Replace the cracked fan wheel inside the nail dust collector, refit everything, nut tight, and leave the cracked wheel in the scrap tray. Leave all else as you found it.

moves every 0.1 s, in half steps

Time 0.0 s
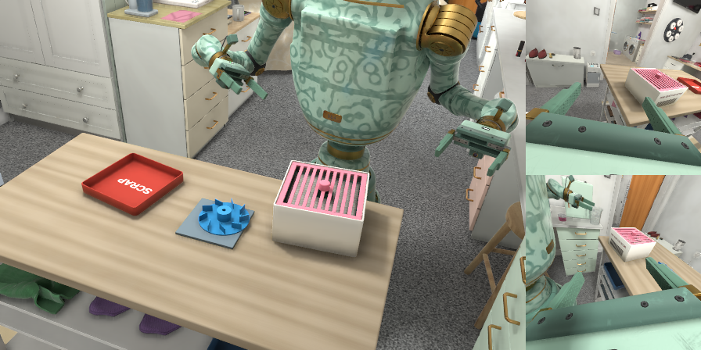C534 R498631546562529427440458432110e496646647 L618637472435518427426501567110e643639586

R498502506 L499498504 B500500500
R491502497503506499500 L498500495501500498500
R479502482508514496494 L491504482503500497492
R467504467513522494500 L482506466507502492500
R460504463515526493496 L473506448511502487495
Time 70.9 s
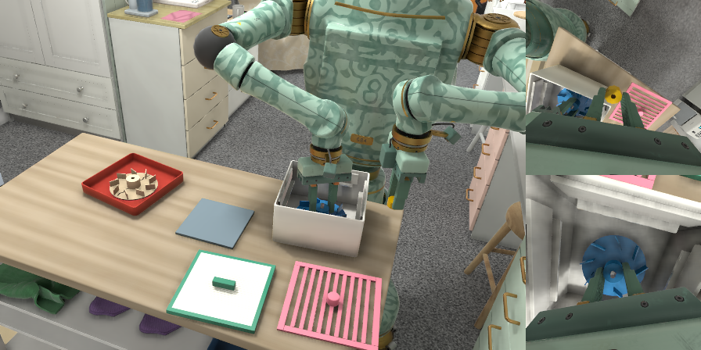C534 R540664459503599485402500481032e472585497 L570637434500600500498500400029e636588442

hold
hold
R496502499
hold
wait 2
R496504499500500500515
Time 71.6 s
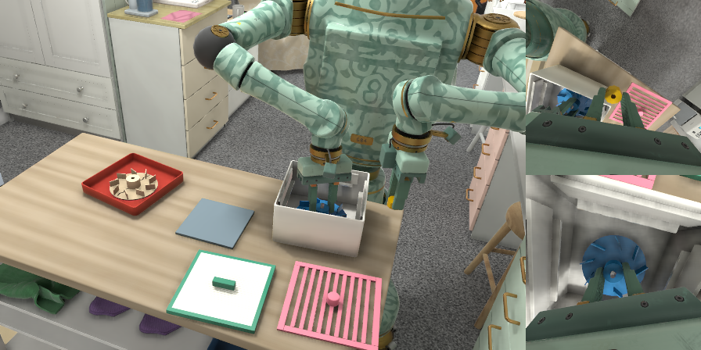C534 R540664459503599485402501481032e472585497 L570638434500600500498500400029e636588442

hold
hold
hold
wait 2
R497486497
R496466494
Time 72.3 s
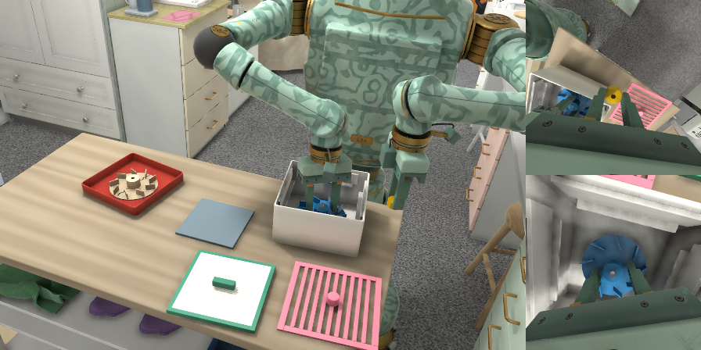C534 R539663459503599485402500481047e472584497 L570638434500600500498500400029e636588442

R484444484496504501500
R469430472491510501503
R453426458489514500500
R441432445487516500503 L494504498
R428452433485518499500 L485504506
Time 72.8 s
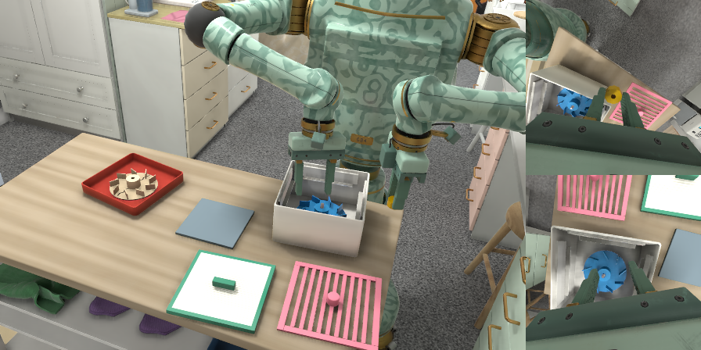C534 R530644451501597476400499490053e466574502 L570638434500600500498500400029e636588442

R423472424483520500503 L471506517
R417490421483520500500 L455510533
R416502420485518501503 L443512544
R416514420485518501500 L432512550
R419526423483518500503 L428514555502498501500
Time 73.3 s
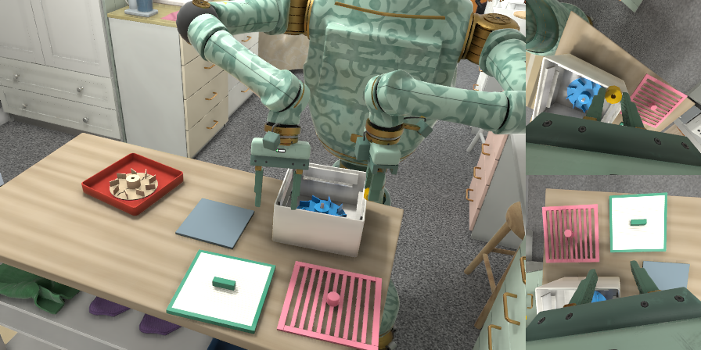C534 R509641430495593463400498509059e462576505 L558639445500600500498500400029e625590442

R422538426483518500500 L428518555
R427546430485516501500 L431522552
R438548436487514500500 L443522544
R449544446487512500500 L454522535
R463532462489510500500 L465518522
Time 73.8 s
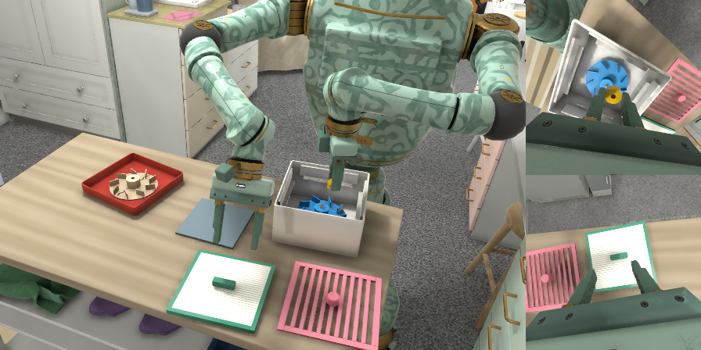C534 R490651413488587453403500523062e464586503 L542644458500600500499500400029e608594446

R475522474494506500503 L474514514
R488514485
L494504500
hold
hold
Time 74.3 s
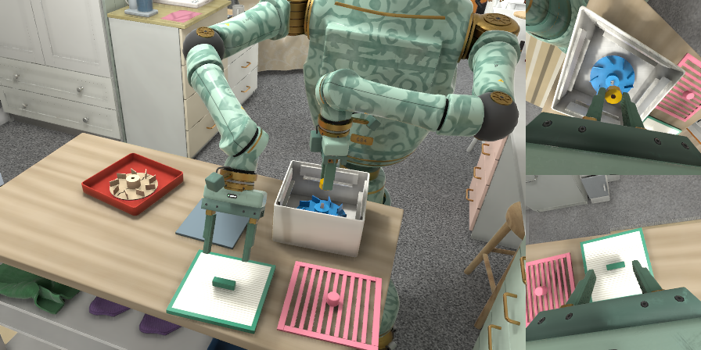C534 R487653410487586451403500526065e465588502 L540645461500600500499500400029e606595447

L494504498
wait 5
R498506495
hold
hold
hold
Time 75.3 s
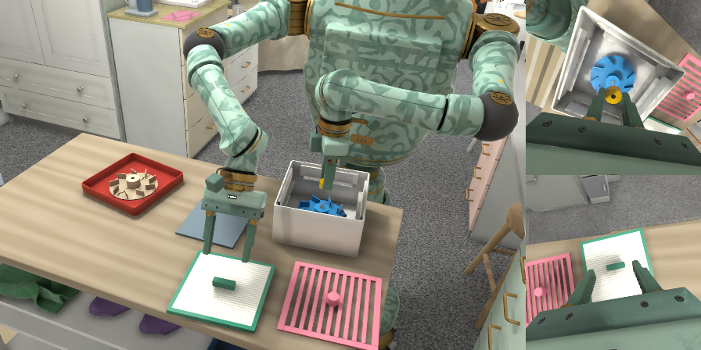C534 R487654410487586451403500526065e465589502 L540645461500600500499500400029e606595447

L494520498
L494536498
L492544497
L492544497
L492536497
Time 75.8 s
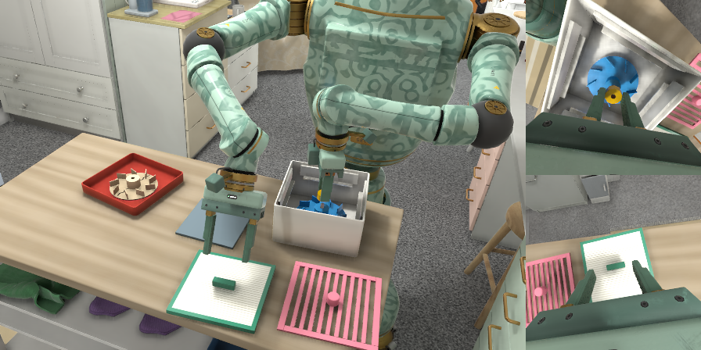C534 R487654410487586451403500526065e465589502 L539654461500600500499500400029e606600449

L494526498
L494520498
L495520496
L495520496
L495520496
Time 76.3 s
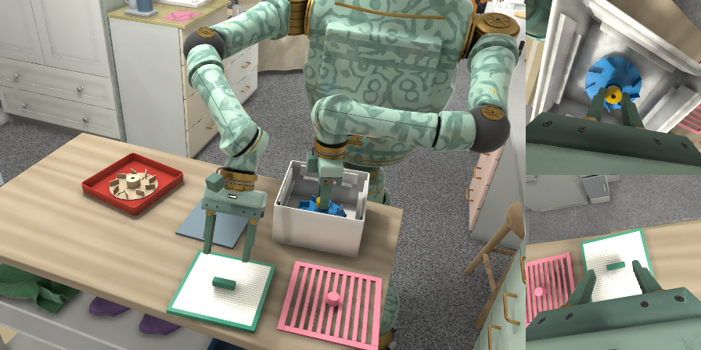C534 R487654410487586451403500526065e465589502 L539659461500600500499500400029e606603449

hold
L495508496
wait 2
L495508496500546500500
L495508496500594500500
L495508496498610499500
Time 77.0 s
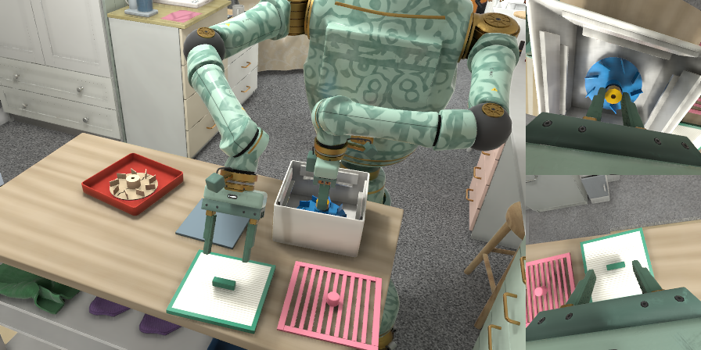C534 R487654410487586451403500526065e465589502 L539659461500600501466501406029e606601449

L495508496498612499500
L495508496500612500500
L493508495499612502500
L492508497499612502500
L492508497499612502500
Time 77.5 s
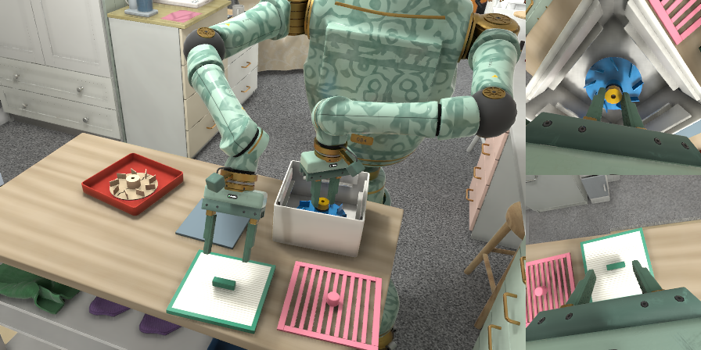C534 R487654410487586451403500526065e465589502 L539659461501600501402501482029e604593447

L492508497499612502500
L492508497499612502500
L492508497499614502500
L492508497499612502500
L492508497499612502500
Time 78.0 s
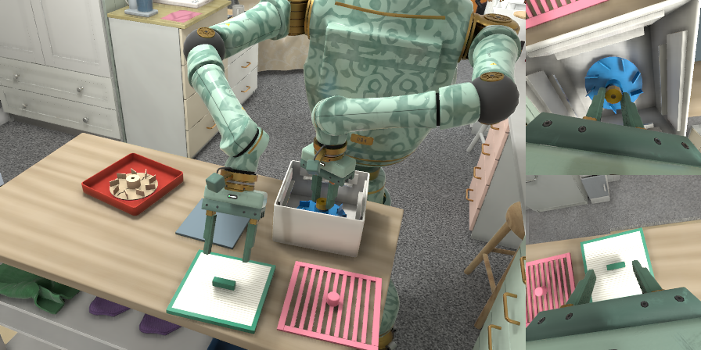C534 R487654410487586451403500526065e465589502 L539659461501600500434501576029e602585447

L492508497501612503500
L492508497501614503500
L492508497501614503500
L492508497502612501500
L492508497500612500500
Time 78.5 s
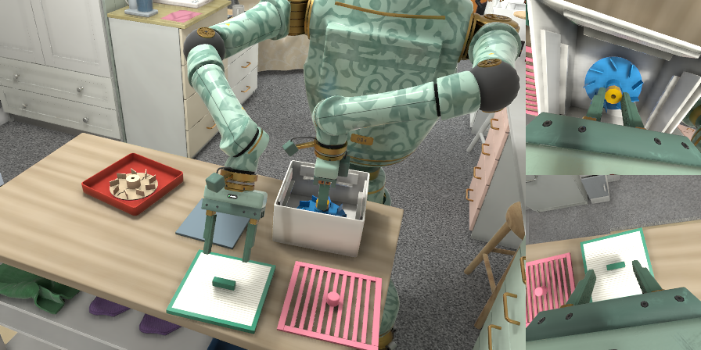C534 R487654410487586451403500526065e465589502 L539659461500600500533500595029e601580448

L492508497500612500500
L492508497502612501500
L492508497500612500500
L492506497500612500500
L492506497500612500500
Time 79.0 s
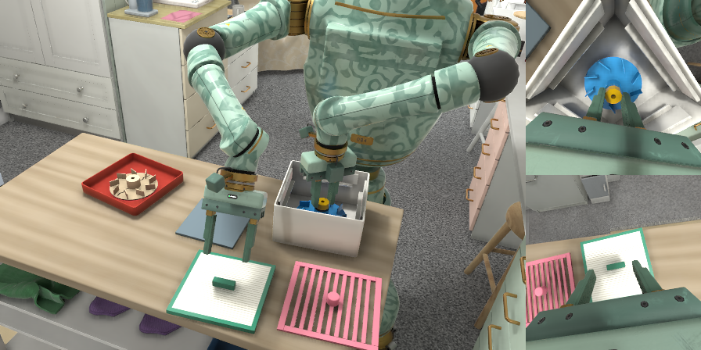C534 R487654410487586451403500526065e465589502 L539659461500600500598500520029e599575449

L492506497500612500500
L492504497500612500500
L492504497500614500500
L492502497500612500500
L492502497500604500500
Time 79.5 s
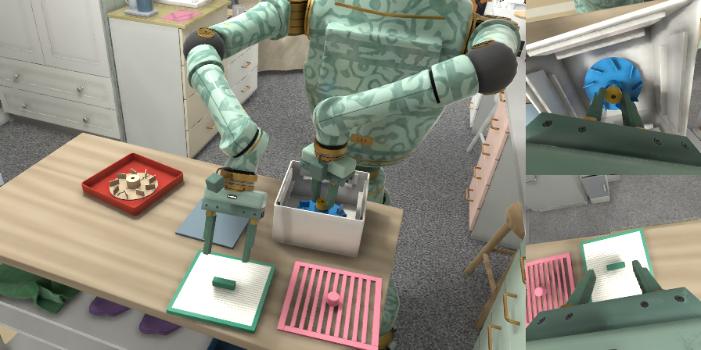C534 R487654410487586451403500526065e465589502 L539659461500600500566500425029e598572450

L492502497500566500500
hold
hold
L492502497499502502500
hold
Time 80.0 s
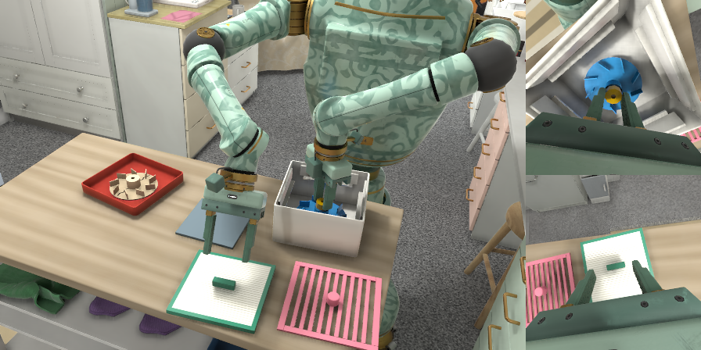C534 R487654410487586451403500526065e465589502 L539659461500600500542500409029e597571450

hold
L492502497500500500511
hold
hold
hold
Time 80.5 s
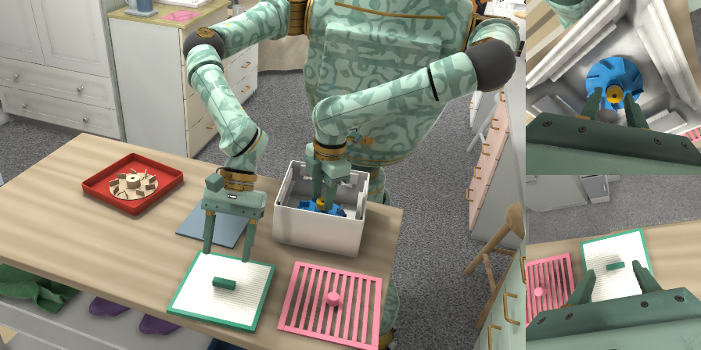C534 R487654410487586451403500526065e465589502 L539659461500600500542500409040e597571450

L495504496500494500500
L495504496500454500500
L495504496500412500500
L495504496501394498500
L497504497501390498500e543508481
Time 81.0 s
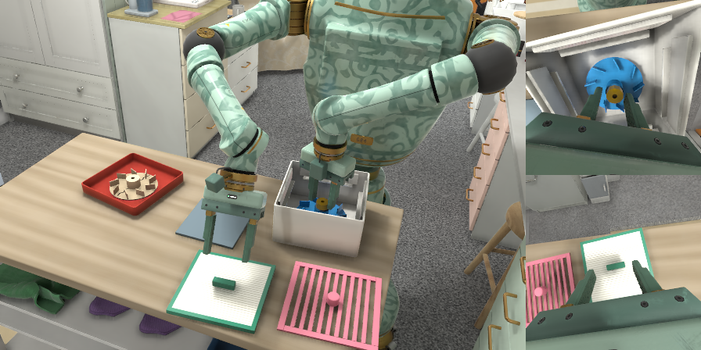C534 R487654410487586451403500526065e465589502 L539659461500600500583500444040e598572450

L497504497500388500500
L496504494500388500500
L495504496501390498500
L495504496501390498500
L495504496500390500500
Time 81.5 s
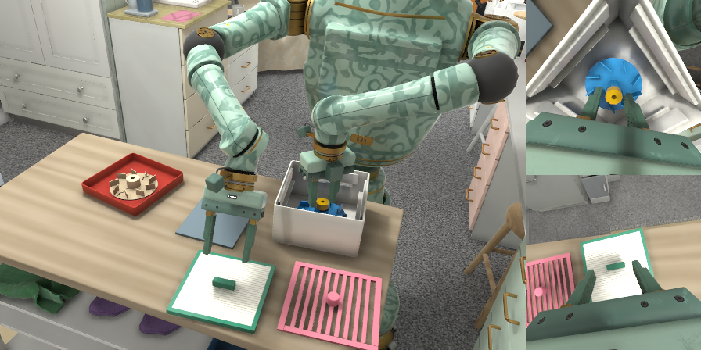C534 R487654410487586451403500526065e465589502 L539659461500600500590499544040e599577448

L498506495500390500500
L497504497500390500500
L495504496500390500500
L495504496500390500500
L495504496500390500500
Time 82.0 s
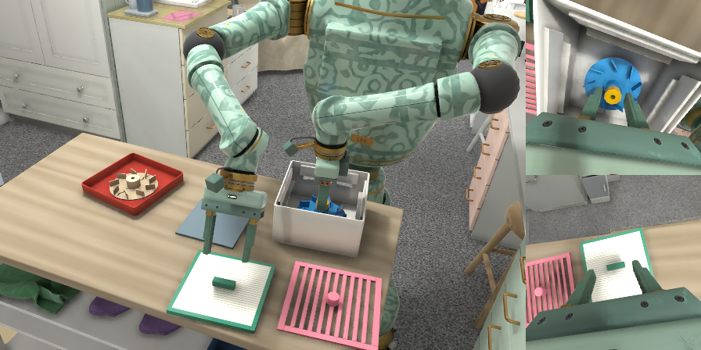C534 R487654410487586451403500526065e465589502 L539659461500600500508500600040e601581447

L497506497501390498500
L495504496501390498500
L495504496500388500500
L496504494500390500500
L497504497500390500500
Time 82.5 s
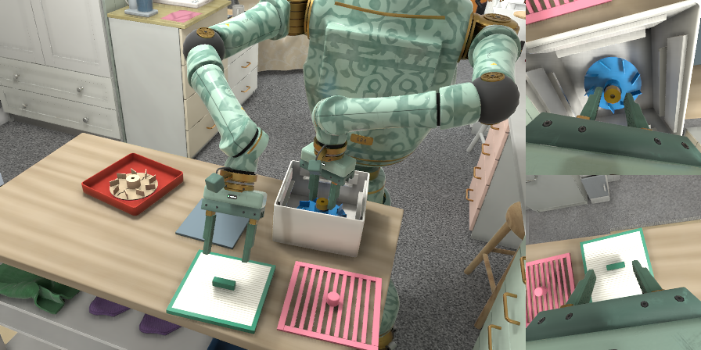C534 R487654410487586451403500526065e465589502 L539659461500600500418500557040e603587447

L497504497501390498500
L495506496501390498500
L495504496500390500500
L495504496500390500500
L497504497500390500500
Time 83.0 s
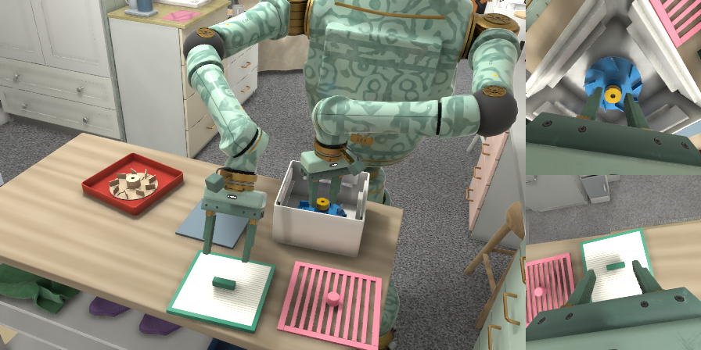C534 R487654410487586451403500526065e465589502 L539659461500600500409500458040e604593447

L495504496501390498500e542536494
L494506498501390498500
L495506496500390500500
L497504497500396500500
L497504497500436500500
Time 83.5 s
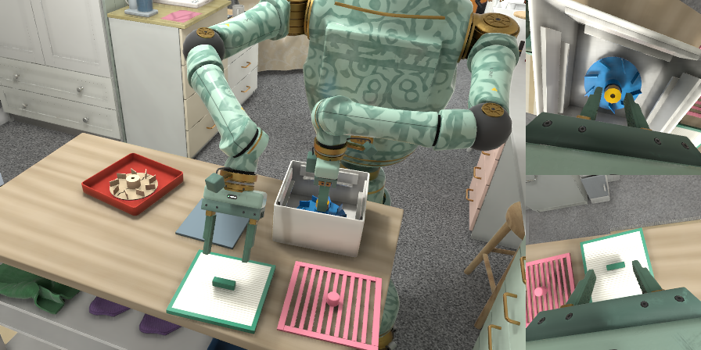C534 R487654410487586451403500526065e465589502 L539659461500600500489500401040e606602449

L494504498500478500500
hold
hold
hold
hold
L495504496501500498484
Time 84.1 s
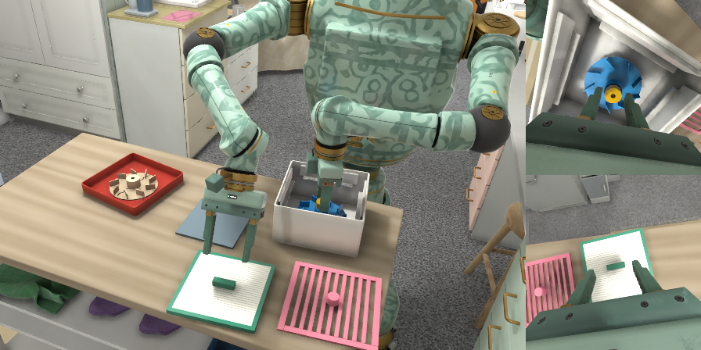C534 R487654410487586451403500526065e465589502 L539659461500600500499500400036e606603449

hold
L495504496500500500500
hold
L495504496500526500494
L495506496500570500500
L495506496500600500500
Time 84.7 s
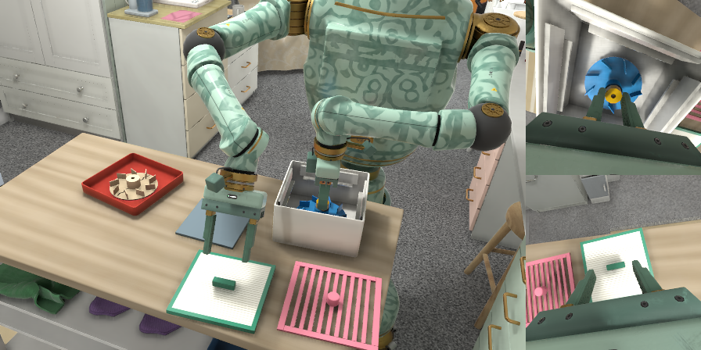C534 R487654410487586451403500526065e465589502 L539659461500600500475500403028e605601449

L495506496500610500500
L495508496500610500500
L495508496500612500500
L495508496500612500500
L495510496500610500500
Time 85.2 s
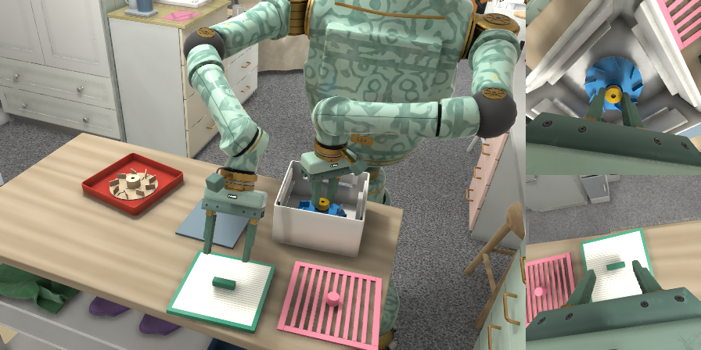C534 R487654410487586451403500526065e465589502 L539659461500600501404500472028e604593447

L495510496500610500500
L493510495500612500500
L493510495500612500500
L492510497499612502500
L492510497499612502500
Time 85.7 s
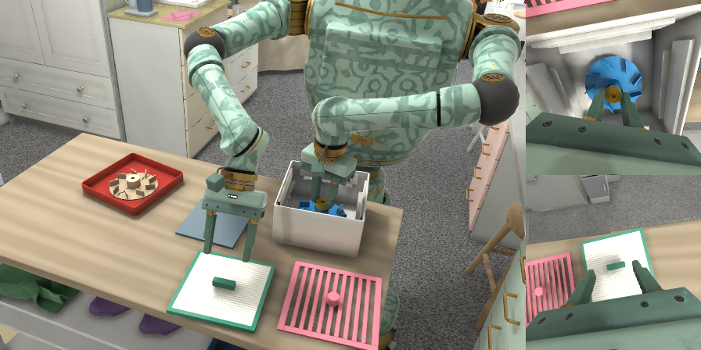C534 R487654410487586451403500526065e465589502 L539659461500600500427500568028e603586447

L492510497499612502500
L492510497499612502500
L492510497499612502500
L492510497500612500500
L492510497500612500500
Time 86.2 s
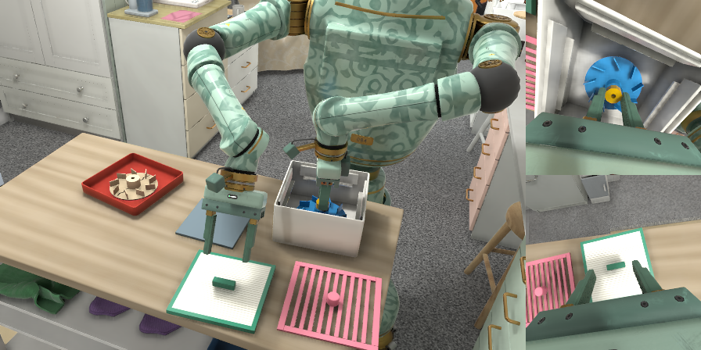C534 R487654410487586451403500526065e465589502 L539659461501600500523500597028e601580448

L492510499499612502500
L492510499499612502500
L492510499499612502500
L492508499499612502500
L492508499499612502500
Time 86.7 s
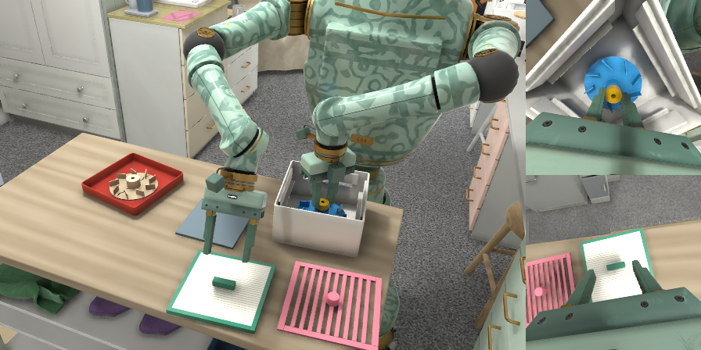C534 R487654410487586451403500526065e465589502 L539659461501600500596499529028e599575449

L492506499499612502500
L492506499499612502500
L492506499499612502500
L492504499502612501500
L492504499502612501500
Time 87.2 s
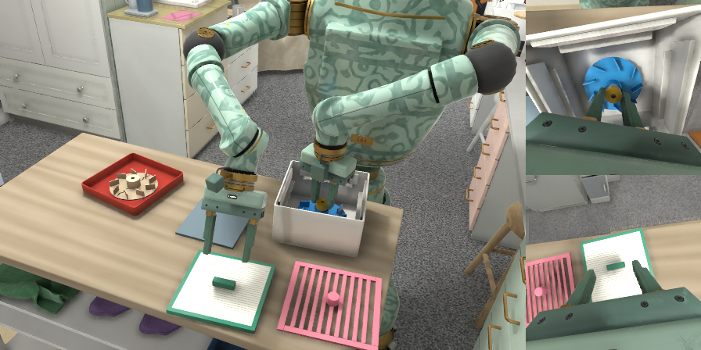C534 R487654410487586451403500526065e465589502 L539659461501600500573499432028e597572450

L492504499499586502500
L494504500502542501500
L494504500502512501500
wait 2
L494504500502500501511
hold
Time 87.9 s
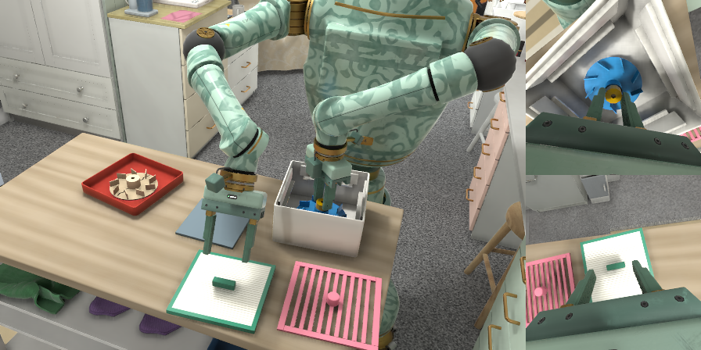C534 R487654410487586451403500526065e465589502 L539659461500600500542500409028e597571450

hold
hold
hold
L495504496
L496504494500476500500
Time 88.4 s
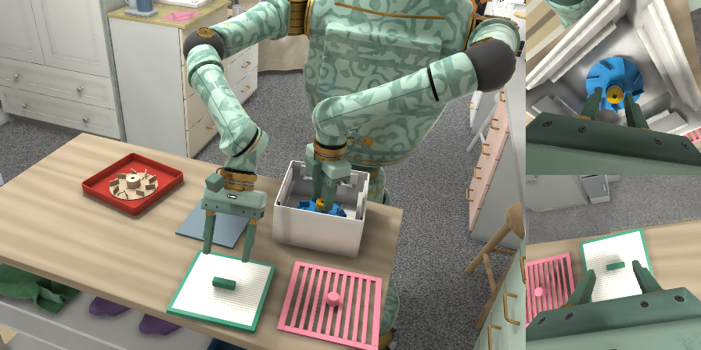C534 R487654410487586451403500526065e465589502 L539659461500600500544500410039e597571450

L495504496500430500500
L495504496501400498500
L495504496501392498500
L495504496500390500500
L497504497500390500500e543508481
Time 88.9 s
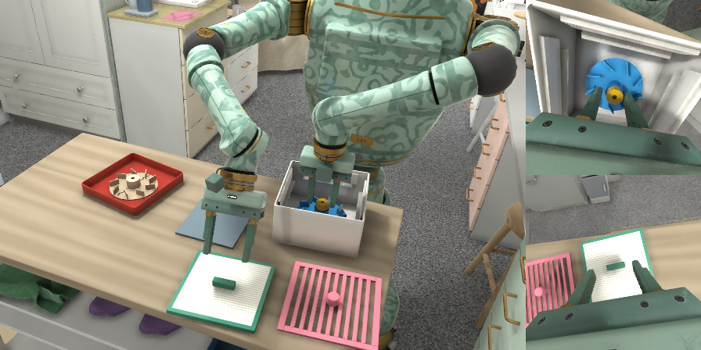C534 R487654410487586451403500526065e465589502 L539659461500600500598500482039e598573449

L496504494500388500500
L496504494500388500500
L495504496501390498500
L495504496501390498500
L497506497500390500500
